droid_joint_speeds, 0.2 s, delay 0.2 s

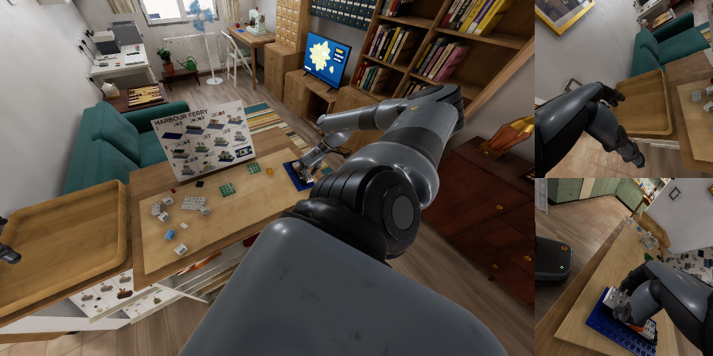R joints -54 86 12 80 149 -58 -113, 216 -607 85, 2 0 -100, 60 80 1, 26, tips 17 24 123, 25 67 125, 6 67 124, -14 43 57. L joints 48 39 -34 115 35 -99 55, 596 107 362, 0 0 -100, -100 0 0, 96, tips 17 13 122, 29 -106 123, 6 -107 125, -18 -107 121. Torso joints 808. Base. Head -58 51. Camera 90 -65 707, 34 -53 -78, -85 -53 0

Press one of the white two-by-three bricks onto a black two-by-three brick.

[0.34, -0.28, -0.13, -0.07, -0.37, -0.07, 0.19, 0.88, 0.000, 0.000, 0.000, 0.000, 0.000, 0.000, 0.000, 0.000, 0.000, 0.000, 0.000, 0.000, 0.01, -0.01, 0.00, -0.01, 0.00, -0.01, 0.00, 0.00, 0.000, 0.000, 0.000, 0.000, 0.000, 0.000, 0.000, 0.000, 0.000, 0.000, 0.000, 0.000, -0.003, 0.000, 0.000, 0.00, 0.00, 0.00]
